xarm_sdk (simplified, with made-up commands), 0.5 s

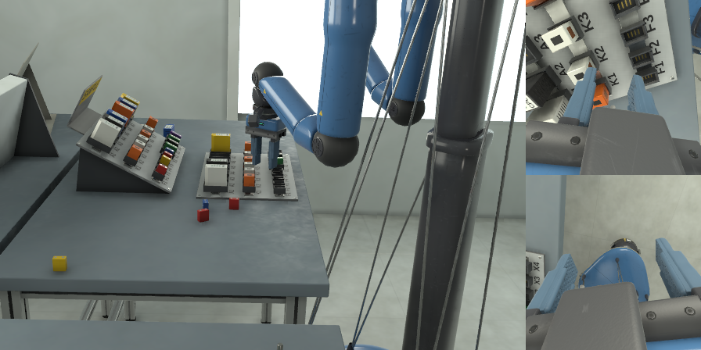R 363 -383 143, 17 -10 -98, -57 -82 -2, 94. L 353 61 75, 0 -1 -100, -100 -1 0, 40. Base. Camera -440 1363 588, 49 -80 -34, -85 -53 4
right.set_servo_cartesian([363.3, -383.3, 143.3, -179.0, -11.6, -34.8])
right.set_gripper_position(850)
left.set_servo_cartesian([353.1, 60.7, 74.8, -180.0, -0.5, -89.4])
left.set_gripper_position(359)
base.move(0.0, 0.0, 0.0)

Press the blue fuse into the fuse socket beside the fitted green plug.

right.set_servo_cartesian([363.6, -383.7, 142.9, -179.0, -11.6, -34.8])
left.set_servo_cartesian([363.8, 197.1, 73.4, -180.2, -0.2, -120.9])
